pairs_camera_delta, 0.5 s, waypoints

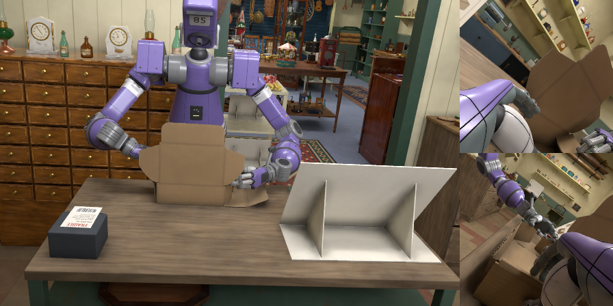R -233 83 1419, 28 90 33, 96 -26 -9, 35, tips 14 22 124, 23 72 125, 5 72 124, -10 42 62. L -2 79 1428, -100 2 -1, -2 -26 97, 68, tips 19 -7 125, 24 -89 126, 8 -91 126, -10 -41 64. Base. Camera 630, 7 -94 -33

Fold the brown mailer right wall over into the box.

R: position x=+4 y=-12 z=-4 rotation rx=+0.1 ry=+0.3 rz=-0.9 grip=+7 thumb thumb_x=+1 thumb_y=-3 thumb_z=+0 index index_x=+1 index_y=+5 index_z=+0 middle middle_x=+2 middle_y=+6 middle_z=+1 ring ring_x=+1 ring_y=-2 ring_z=+4 | L: position x=-1 y=+3 z=+2 rotation rx=+0.4 ry=+0.0 rz=-0.2 grip=+1 thumb thumb_x=-4 thumb_y=+2 thumb_z=+0 index index_x=+0 index_y=+0 index_z=+0 middle middle_x=-2 middle_y=+1 middle_z=+0 ring ring_x=+0 ring_y=+0 ring_z=+1 | base forward=+0 left=+0 turn_left=+0.0
